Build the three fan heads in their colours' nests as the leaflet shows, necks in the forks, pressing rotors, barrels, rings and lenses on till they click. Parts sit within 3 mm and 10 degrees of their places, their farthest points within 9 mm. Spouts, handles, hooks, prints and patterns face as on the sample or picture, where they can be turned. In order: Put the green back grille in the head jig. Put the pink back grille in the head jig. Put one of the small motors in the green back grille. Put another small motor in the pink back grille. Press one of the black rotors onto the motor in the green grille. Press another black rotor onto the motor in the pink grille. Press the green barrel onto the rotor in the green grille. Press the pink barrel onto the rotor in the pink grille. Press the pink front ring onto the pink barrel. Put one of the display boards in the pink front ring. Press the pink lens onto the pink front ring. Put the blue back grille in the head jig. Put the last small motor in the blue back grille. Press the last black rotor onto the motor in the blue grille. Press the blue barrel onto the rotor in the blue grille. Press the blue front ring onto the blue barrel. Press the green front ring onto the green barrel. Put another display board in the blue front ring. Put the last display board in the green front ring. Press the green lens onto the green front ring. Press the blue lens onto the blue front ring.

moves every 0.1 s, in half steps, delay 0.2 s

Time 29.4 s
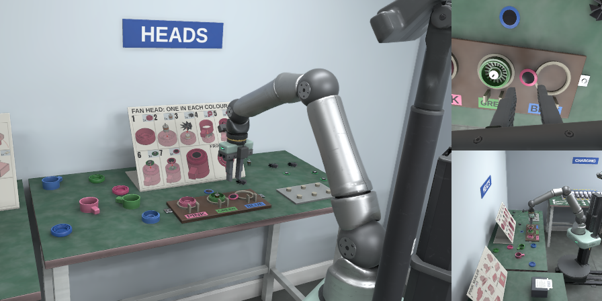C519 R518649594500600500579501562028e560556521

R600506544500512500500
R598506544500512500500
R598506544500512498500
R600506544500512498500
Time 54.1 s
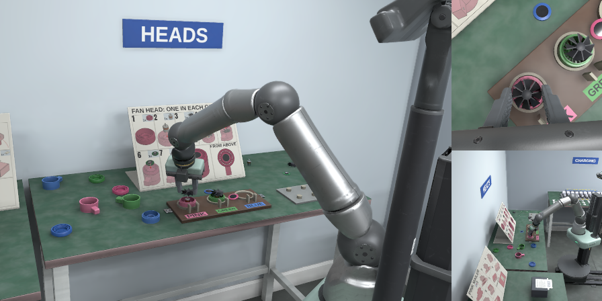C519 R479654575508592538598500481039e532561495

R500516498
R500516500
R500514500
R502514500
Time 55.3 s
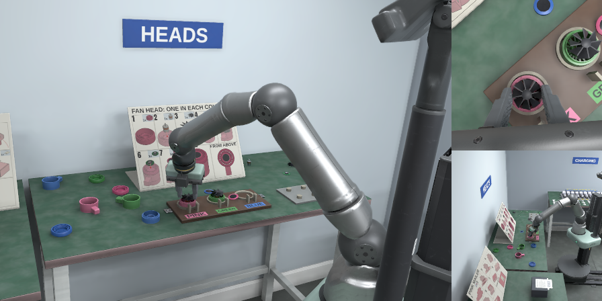C519 R479658575507592539598500482039e530562496

R500504500496500498514
R500500500
hold
hold
R500496500498500500500
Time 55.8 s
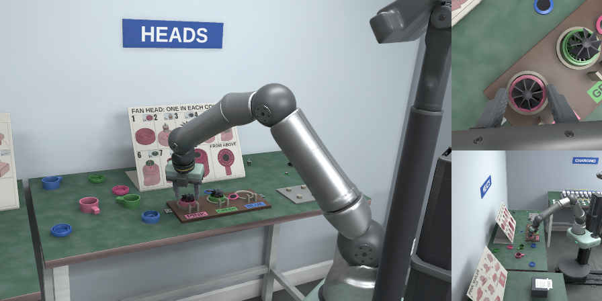C519 R479658575508592537598499482053e531562496

R496480500498498500500
R486464501496494500500
R464462499492484502500
R442474500486474503518
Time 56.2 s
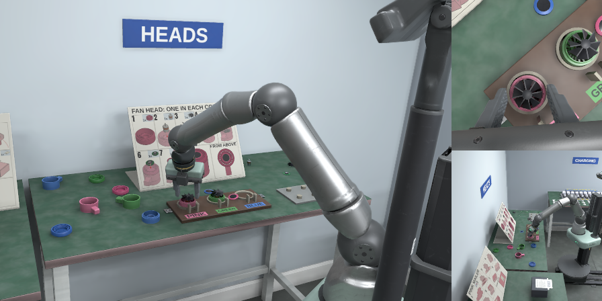C519 R479657575508593536598499482053e531561497

R432490499484470501500
R430502499484470501500
R430506499484470501500
R430508501482468499500
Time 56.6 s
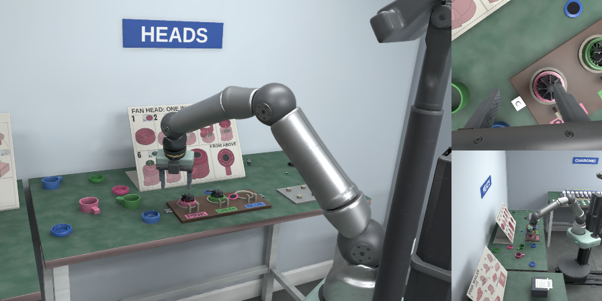C519 R468651575501596529600499499071e531563502

R430510501482468499500
R428508501484468499500
R430508499486470497500
R432512499486470495500
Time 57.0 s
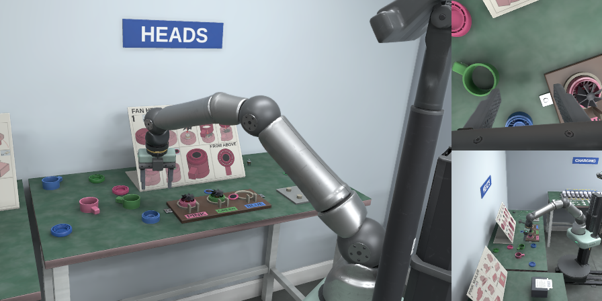C519 R452652575497599515597499523071e524574512

R442516500486474497500
R454520502490480496500
R472520501494488498500
R486520499
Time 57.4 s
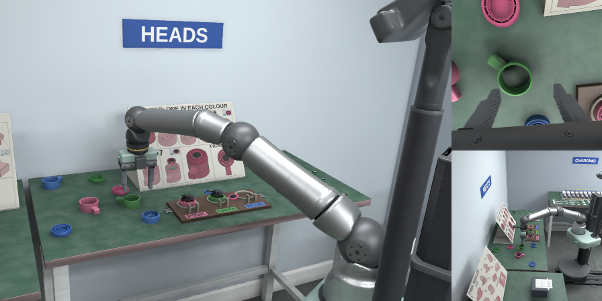C519 R437655575499600502589500546071e512602524

R496510500
hold
hold
hold
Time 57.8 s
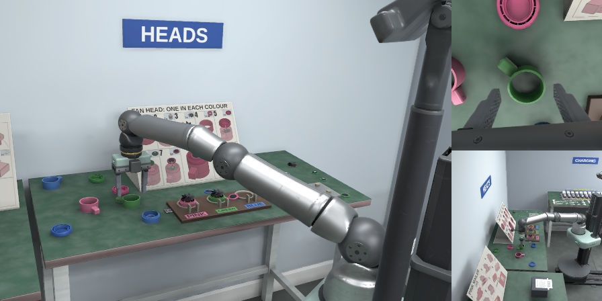C519 R434658575499600501587500549071e510608526

R500512500
R500522500498498498500
R500526500
R500526500
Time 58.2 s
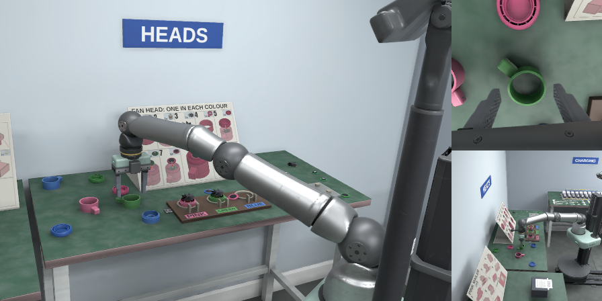C519 R434659575499600501587500549071e510607525

R500516498
R498512500
hold
hold
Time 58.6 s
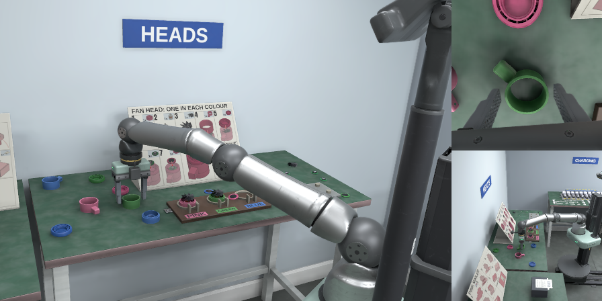C519 R434665575500600500587500550071e510609526

R500500500500502500479
hold
hold
hold
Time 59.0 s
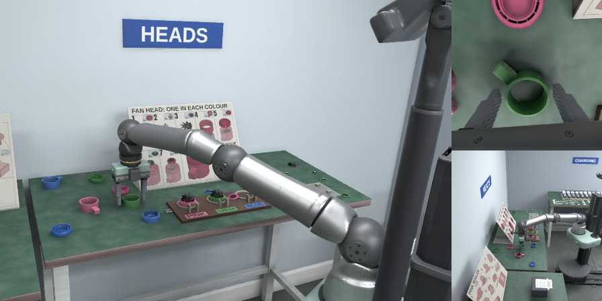C519 R434665575500600500587500549056e510609526

R502496500500498500494
R502478500
R504456502500496500500
R516444503500484500500
R528444505500472500500
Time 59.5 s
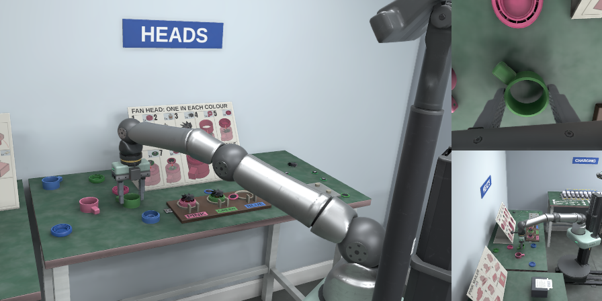C519 R434662575500600500586500550055e510609526

R536460505500468500500
R536484507500464500500
R538494507500462500500
R538496507500464500500
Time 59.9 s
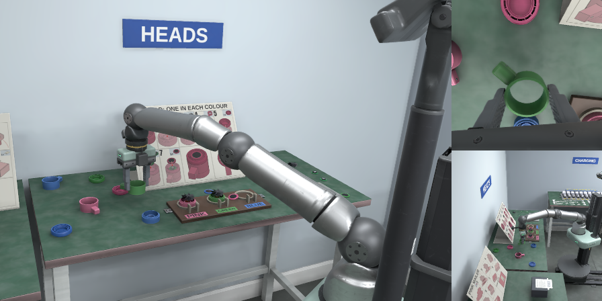C519 R440652576500600500574500567055e516594525

R536496507500464500500
R536494507500464500500
R536494505500464500500
R538496505500464500500
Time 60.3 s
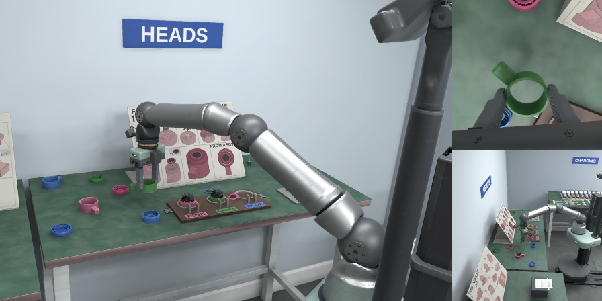C519 R449651577500600500552500585055e522584524

R538496507500464500500
R538496507500464500500
R536496507500462500500
R536496507500462498500
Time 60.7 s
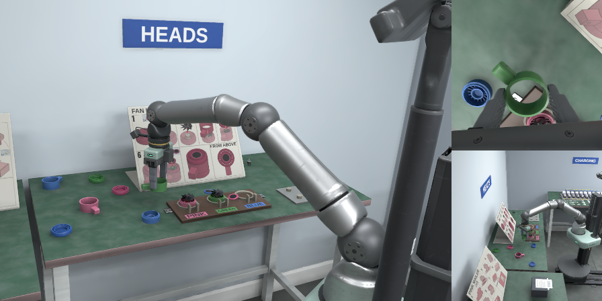C519 R456650578500600500530500595055e528578524

R538496507500464498500
R538494507500464500500
R538494507500464500500
R536496505500464500500
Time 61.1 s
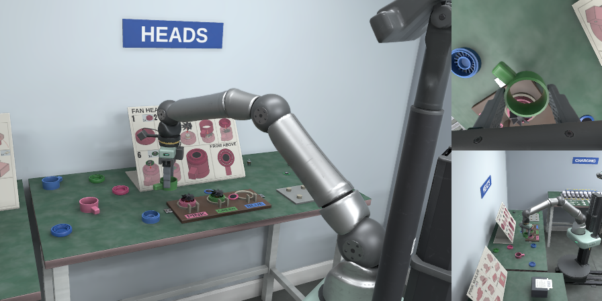C519 R464650580500600500501500600055e534573525

R536496505500464500500
R538496507500464500500
R538496507500464500500
R536496507500462500500
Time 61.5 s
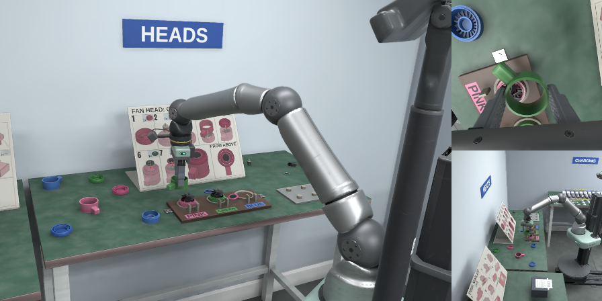C519 R474648581500600500470500595055e542567525

R536494507500462500500
R536496507500464500500
R538496507500464500500
R538496505498464500500
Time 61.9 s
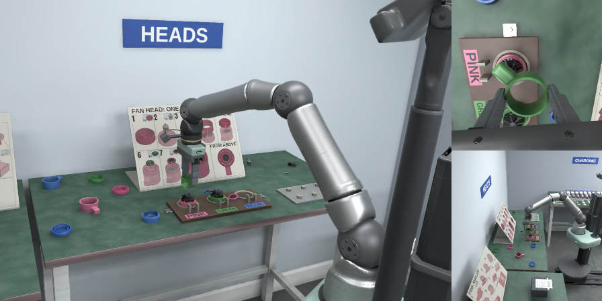C519 R481648583500600500447500585055e547564526

R538496507500464500500
R536496507500464500500
R536496505500464498500
R536496507500464500500
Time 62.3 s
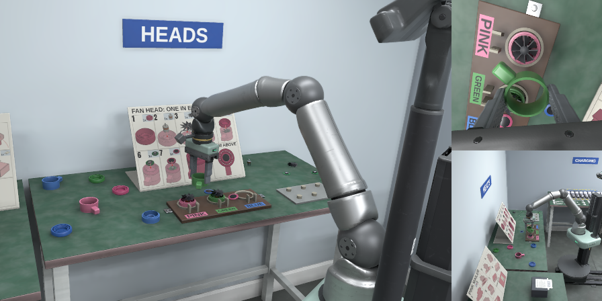C519 R489647584500600500426500567055e553561526

R538498507500464500500
R536502507500464500500
R530516503500470500500
R524530503500476500500
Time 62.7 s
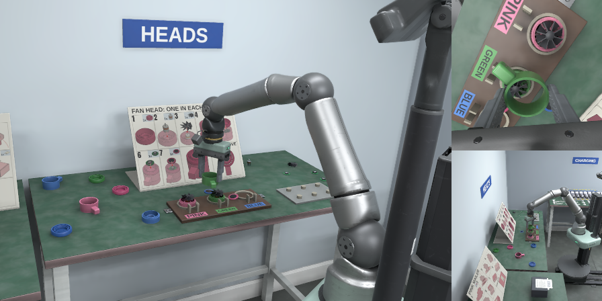C519 R498646586500600500408500540055e561558526

R514530503500486500500
R504524502
R500514500
hold
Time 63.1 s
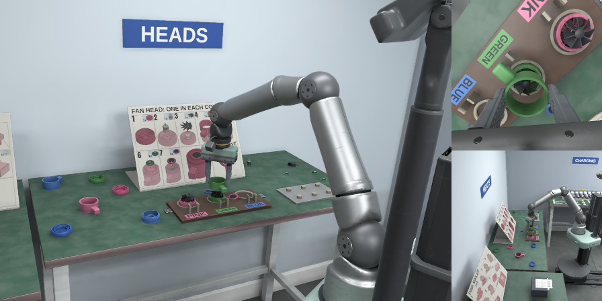C519 R503651586500600500403500526055e562558527

hold
hold
R500502500500502500490
R500504500500504500500
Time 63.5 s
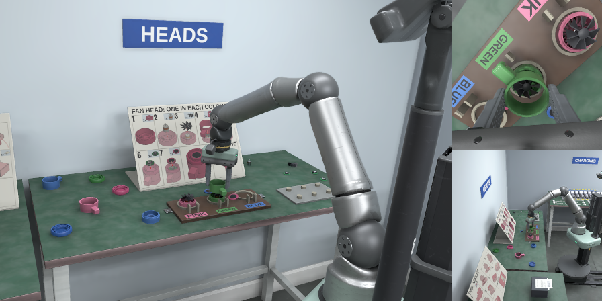C519 R503653586500600500404500526055e562559528

R502508498498504500500
R502510498498504500500
R500514500500502500500
R498516500
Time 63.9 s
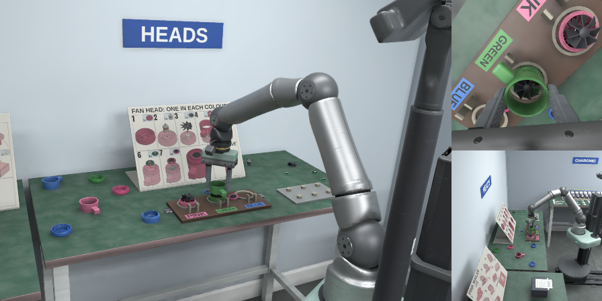C519 R503654586500600499404500529054e562559528

R500516500
R500514500
R500516500
R500518498
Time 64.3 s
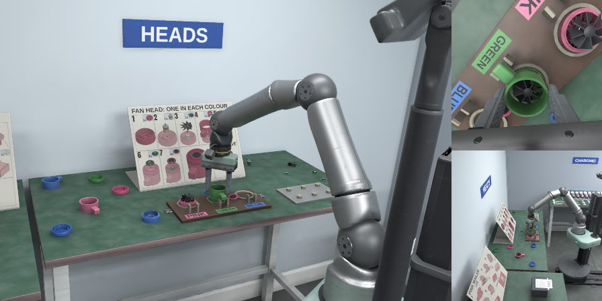C519 R503657586500600500404500529054e561560529

R500524498
R500530498
R500532498
hold
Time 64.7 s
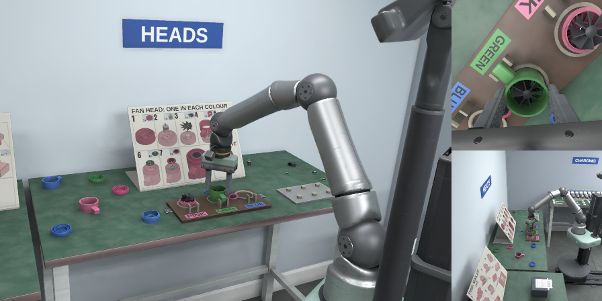C519 R503658586500600501404499529054e561560529

hold
R500536498
R500540498
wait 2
R500520498
R500504500498502500514
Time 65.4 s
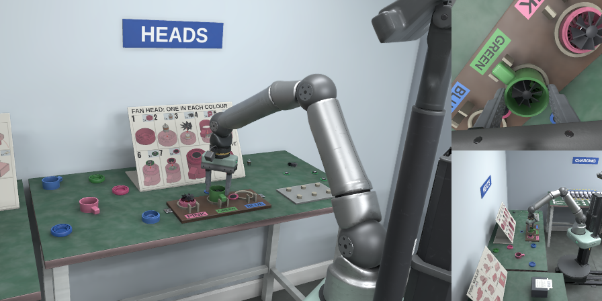C519 R503658586500600501404500529054e561560529

R500500500
hold
R500500500500500500500
hold
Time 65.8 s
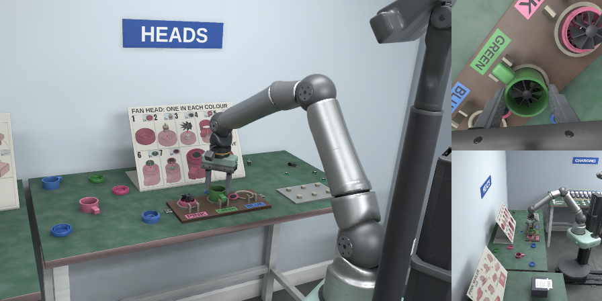C519 R503658586500600500404500529054e561560529

hold
R498496500
R494480498498502500500
R486462495498506500500
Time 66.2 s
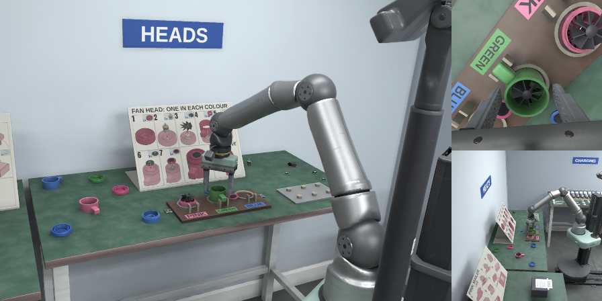C519 R503658586500600500404500529068e561560529

R461460485496518502500
R439470476494530502503
R429486475494534502500
R425496473492536504500
